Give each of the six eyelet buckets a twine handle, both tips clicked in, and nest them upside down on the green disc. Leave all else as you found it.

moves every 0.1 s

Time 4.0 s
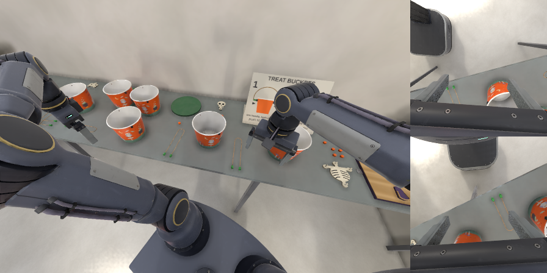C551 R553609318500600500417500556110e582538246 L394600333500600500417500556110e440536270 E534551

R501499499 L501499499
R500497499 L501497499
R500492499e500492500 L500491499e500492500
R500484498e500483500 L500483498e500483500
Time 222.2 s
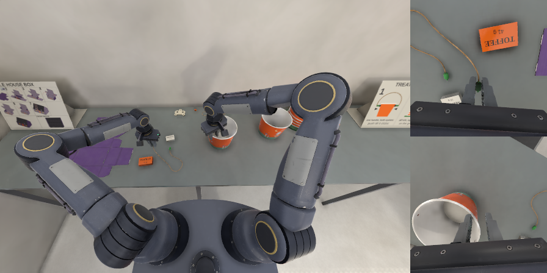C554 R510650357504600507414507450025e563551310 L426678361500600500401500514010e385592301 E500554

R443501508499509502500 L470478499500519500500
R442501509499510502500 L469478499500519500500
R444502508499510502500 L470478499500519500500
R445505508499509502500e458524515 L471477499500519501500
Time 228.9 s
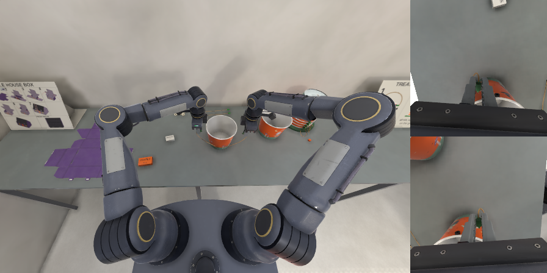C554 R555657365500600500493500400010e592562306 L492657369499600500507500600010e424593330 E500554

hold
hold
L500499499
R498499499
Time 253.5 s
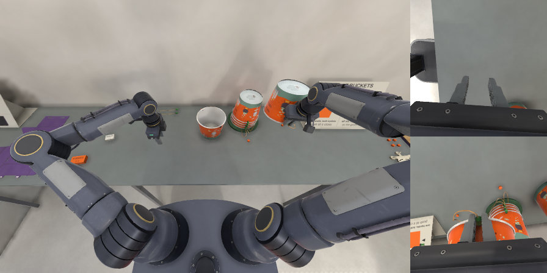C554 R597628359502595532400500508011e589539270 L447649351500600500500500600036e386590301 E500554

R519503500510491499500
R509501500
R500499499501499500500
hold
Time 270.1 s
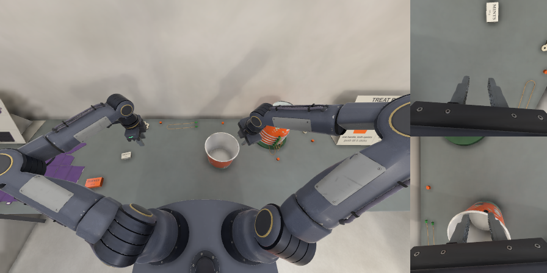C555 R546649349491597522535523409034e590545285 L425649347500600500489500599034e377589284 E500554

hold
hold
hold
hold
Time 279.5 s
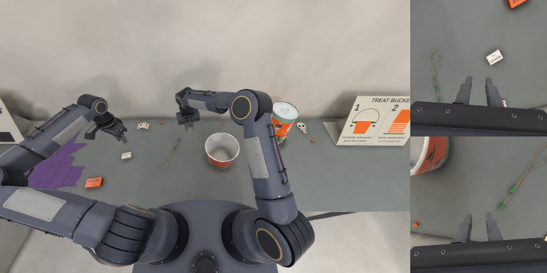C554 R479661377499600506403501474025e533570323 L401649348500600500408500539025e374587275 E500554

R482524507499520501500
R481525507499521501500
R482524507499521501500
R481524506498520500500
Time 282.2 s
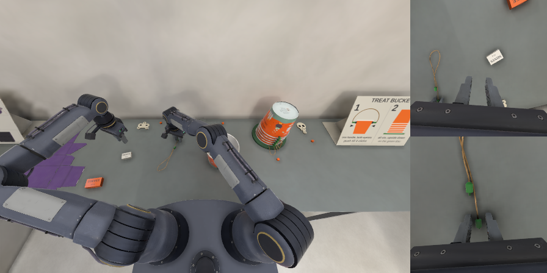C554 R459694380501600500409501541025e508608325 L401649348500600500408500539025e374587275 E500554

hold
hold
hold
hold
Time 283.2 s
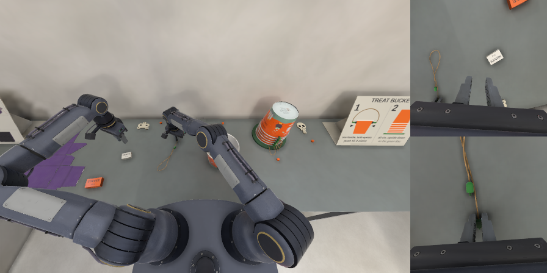C554 R459694379501600500409501540010e508607325 L401649348500600500408500539025e374587275 E500554

R502498499
hold
hold
hold
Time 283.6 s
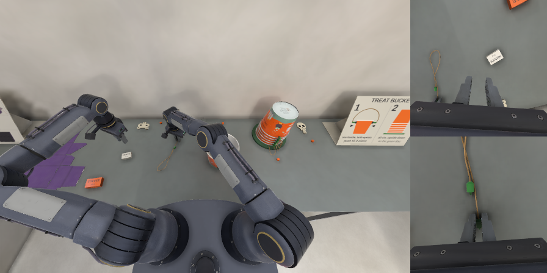C554 R459693379501600500409501541010e508607325 L401649348500600500408500539025e374587275 E500554

R508482498500498500500 L519510506500501500500
R516467498500494501500 L537522512500502500500e505514528
R524462498500489501500 L548528515500503500500e509518538
R529473496500484500500e528466506 L546528515500502500500e510519537
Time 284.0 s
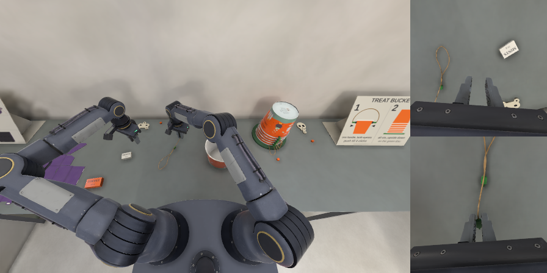C554 R466682379500600500405500530010e514594326 L415657353500600500409500541025e376592284 E500554

R531476496500481500500 L546528515500502500500e513518537
R532478496500481500500 L546528515501502500500e516521538
R531477497500481500500 L546528515501503500500e519521538
R531478496500481499500 L545528514500503500500e521520536
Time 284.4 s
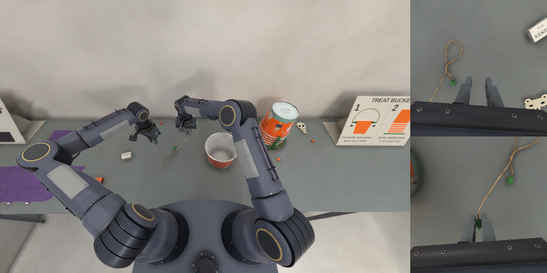C554 R478673378500600500400500503010e526581327 L433669360500600500410500544025e382599299 E500554

R531477497500481499500 L545528515500503500500e524521536
R531477496499481500500 L546527515e527521535
R531478497499481500500 L546527515501502500500e529522533
R532479497500481500500 L543526514501502500500e531522531
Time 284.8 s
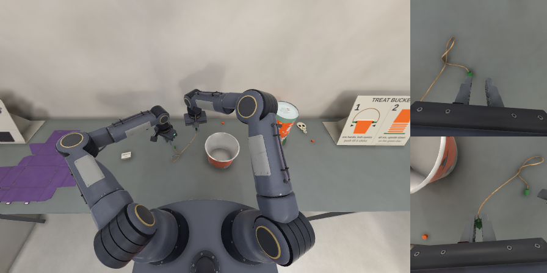C554 R490664377500600500403500476010e538573326 L452681366500600500412500547025e393608313 E500554

R532477497500481500500 L528516508
R531478496500481500500
R530478496500481500500
R530479496500482499500
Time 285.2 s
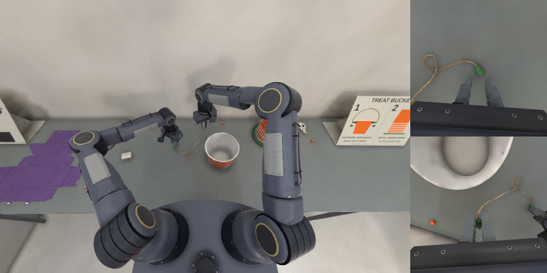C554 R503656376500600500413500451010e550565323 L456684368500600500412500548025e398611318 E500554

R520486498500489499500
R508494499500496500500
hold
hold
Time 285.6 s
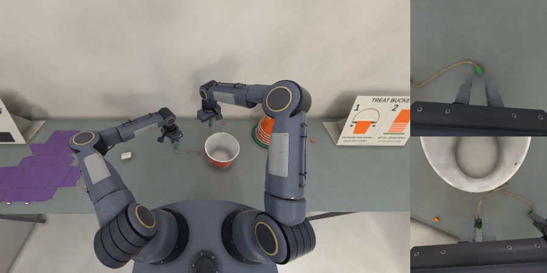C554 R506653376500600500417500445010e554563321 L456684368500600500412500548025e397611318 E500554

hold
hold
R500500499
hold
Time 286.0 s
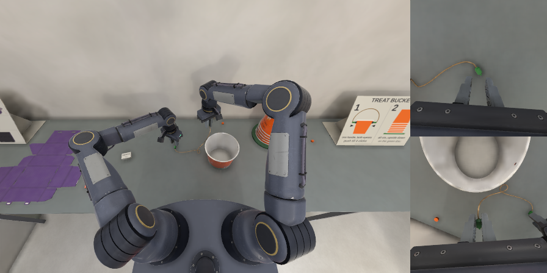C554 R506654376500600500416500445010e554563321 L456684368500600500412500548025e397611318 E500554

hold
R500499499
hold
hold
L501502498500494500500
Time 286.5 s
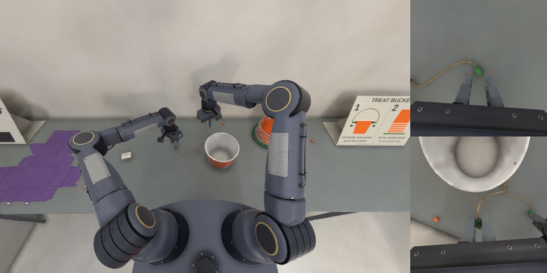C554 R506654376500600500416500445010e553563321 L456684368500600500412500548025e397611318 E500554

L500503497500486500500
L500504496500482500500
L500504496500482500500e498505499
L500505496500482500500
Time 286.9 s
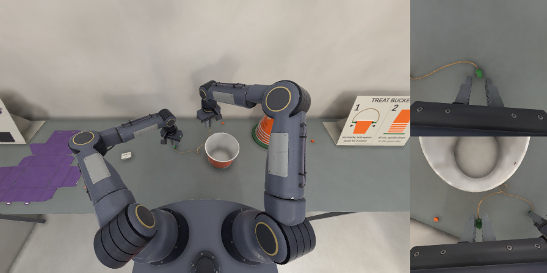C554 R506654376500600500416500445010e553563321 L456686367500600500404500528025e397612317 E500554

L500505496500482500500
L500504496500482500500
L500504496500482500500
L500504496500483500500e499505499
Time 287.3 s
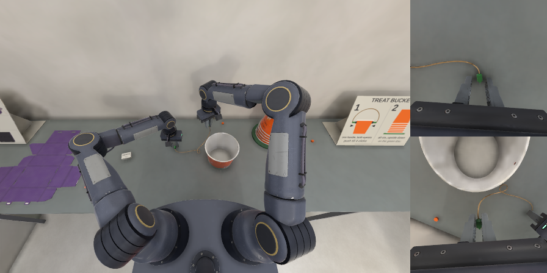C554 R506654376500600500416500445010e553563321 L456688366500600500400500502025e396613317 E500554

L500505496500485500500e499508499
L501510496500490500500
L501513495
L501510496
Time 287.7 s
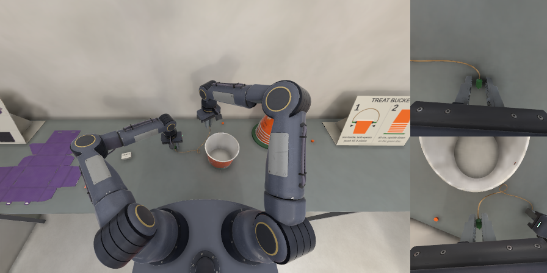C554 R506653376500600500416500445010e553563321 L456692364500600500401500487025e396615317 E500554

hold
hold
L501499499500500500475
hold
hold
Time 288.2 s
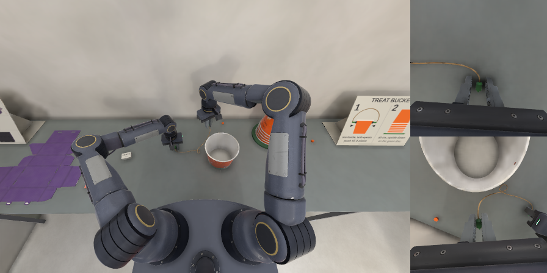C554 R506654376500600500416500445010e553563321 L456693364500600499401500487023e396616317 E500554

L500499499
hold
hold
hold
hold
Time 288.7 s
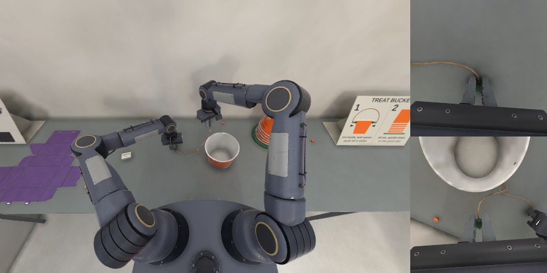C554 R506654376500600500416500445010e553563321 L456693364500600499401500487010e396616317 E500554

hold
R504498495500495500500 L502479498501502500500
R507496491500490500500e504498499 L502461497501504500500e498479498
R510495488500487500500e511495496 L504462495500510500500e499481498
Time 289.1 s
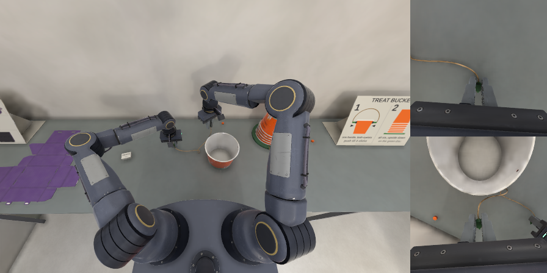C554 R507652374500600500422500438010e555562321 L456683363500600501400500491010e395611316 E500554

R509495488500488500500 L504477493499516500500e501489500
R510495489500488500500 L505483493500520501500e502492501
R509495488500487500500 L505484493500521501500
R509495488500487500500 L505484492500521500500
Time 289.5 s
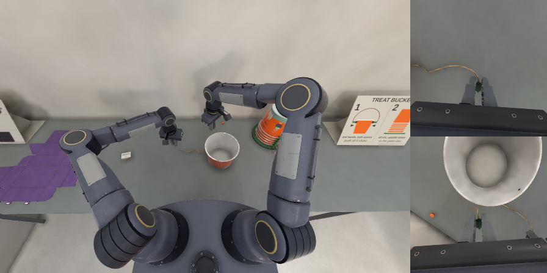C554 R511650369500600500434500425010e560559318 L458676361500600500402500519010e395606316 E500554

R509496488500488500500 L505486492500520500500
R509495489500488500500 L505485492500520500500e501494500
R509495488500487500500 L506485492500520500500e502496501
R509496489499488500500 L505485492500519500500e501494500
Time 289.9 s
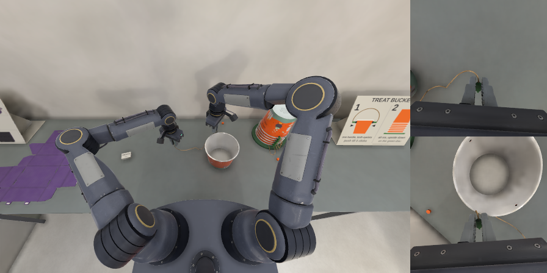C554 R514649365500600500449500414010e564557315 L460671358500600500411500546010e395603315 E500554

R509496488500488500500 L505485492500520500500e501494500
R509495489500488500500 L505484492500520500500e501495500
R509495488500487500500 L505485492499520500500
R509495488500487500500 L506485492500520500500
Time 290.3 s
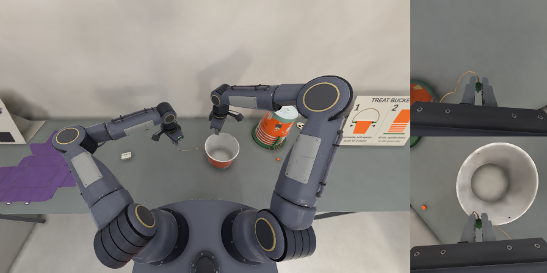C554 R518648361500600500465500406010e568555312 L462665355500600500428500569010e395601315 E500554

R509495489500488500500 L505485492500520500500
R509496489500488500500 L505485492500520500500
R509495489500488500500 L505485492500520500500e502497501
R509495488500488500500 L506485492500520500500e502498501
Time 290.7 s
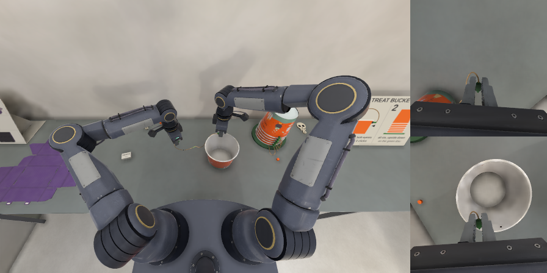C554 R521646356500600500482500402010e572553309 L464659352500600500451500587010e395598314 E500554

R509495488500487500500 L505485492500520500500e502498501
R509496488500488500500 L505485492500520500500
R509495489500488500500 L505484492500520500500
R509496488499488500500 L505485492500520500500
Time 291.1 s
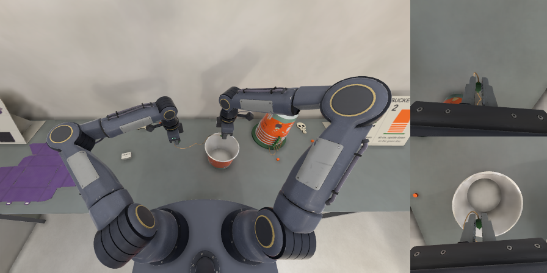C554 R525644352500600500499500400010e576550305 L466653349500600500477500597010e395596314 E500554

R508495489500487500500 L505485493500520500500e502497501
R509496489500487500500 L505485492500520500500e503498502
R509495489500488500500 L505485492500520500500e502497501
R509495488500488500500 L505485492500520501500e503497502
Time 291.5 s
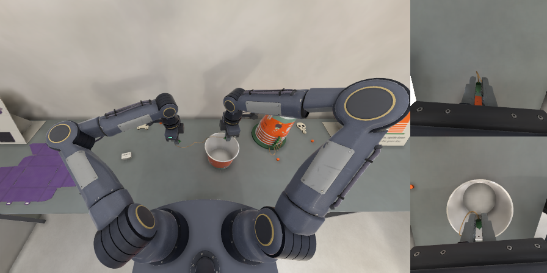C554 R528643348500600500517500401010e580549301 L467647346500600500506500600010e396594314 E500554

R508496488500488500500 L505485492500520501500
R508495488500488500500 L505485492500520500500
R508496489500489500500 L505486493500518500500
R506497493500492500500 L503491495500512500500
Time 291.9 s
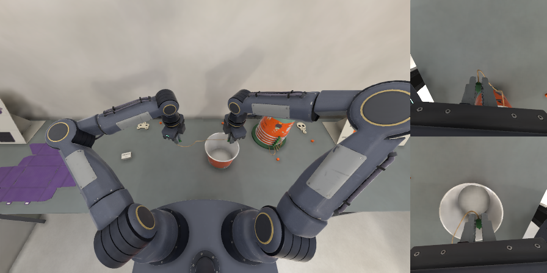C554 R532641344500600500533500406010e583547296 L470641344500600500532500595010e397592315 E500554

hold
R500499499
L500500499
hold
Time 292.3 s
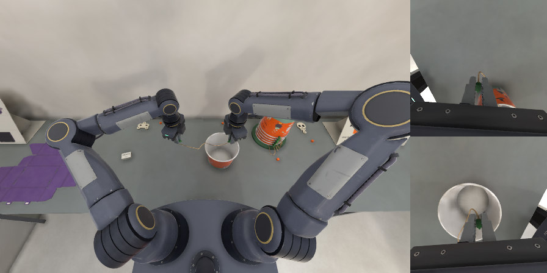C554 R532641343500600500535500406010e583547296 L470641344500600500534500594010e398592315 E500554

hold
hold
L500500498
hold
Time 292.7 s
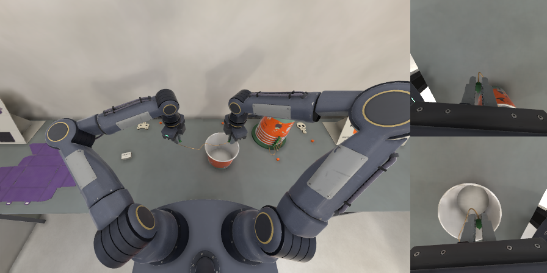C554 R532641343500600500534500406010e583547296 L470641343500600500534500594010e397592315 E500554

hold
hold
hold
hold
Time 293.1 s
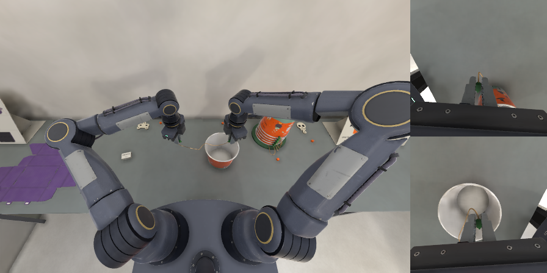C554 R532641344500600500534500406010e583547296 L469641343500600500534500594010e397592315 E500554

B498500500
L500499499 B489500500
B474500501
B458500501
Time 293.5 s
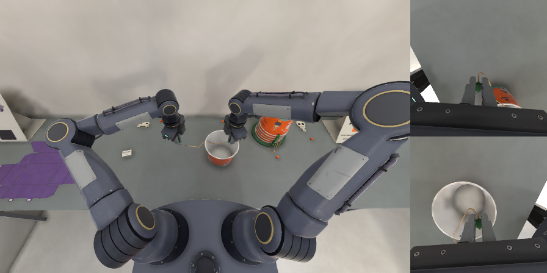C555 R532641342500600500534500406010e583547296 L469641342500600500534500594010e397592315 E500554

B447500501
B444500501
B447500501
B457500501
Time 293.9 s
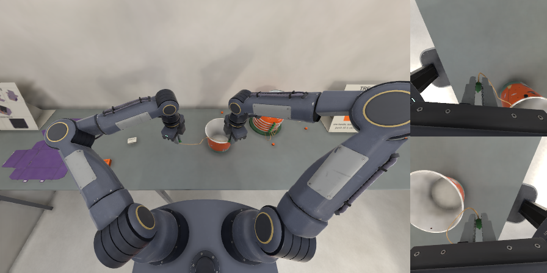C554 R532641344500600500534500406010e583547299 L469641344500600500534500594010e397592318 E500554

B470500501
hold
hold
hold
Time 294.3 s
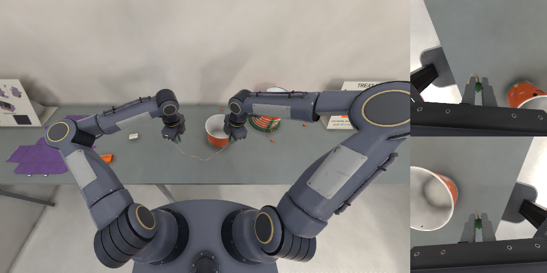C554 R532641344500600500534500406010e583547296 L469641344500600500534500594010e397592315 E500554

hold
hold
hold
hold
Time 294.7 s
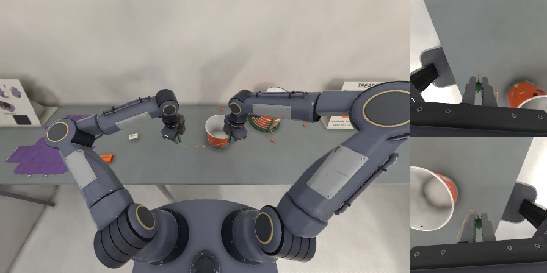C554 R532641344500600500534500406010e583547296 L469641343500600500534500594010e397592315 E500554

hold
hold
hold
hold
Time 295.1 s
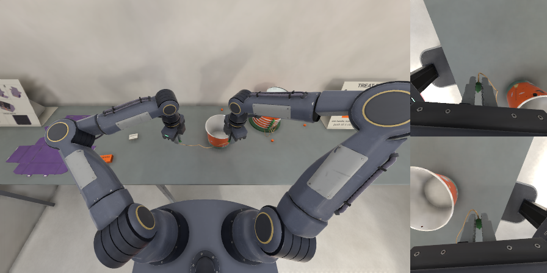C554 R532641344500600500534500406010e583547296 L469641343500600500534500594010e397592315 E500554

hold
hold
hold
hold
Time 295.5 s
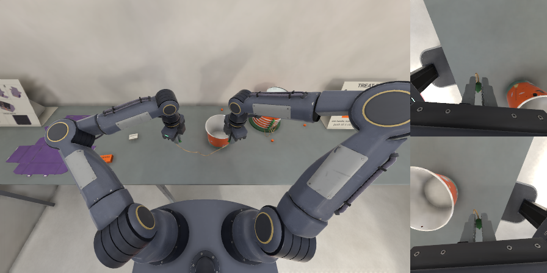C554 R532641344500600500534500406010e583547296 L469641343500600500534500594010e397592315 E500554

hold
hold
hold
hold
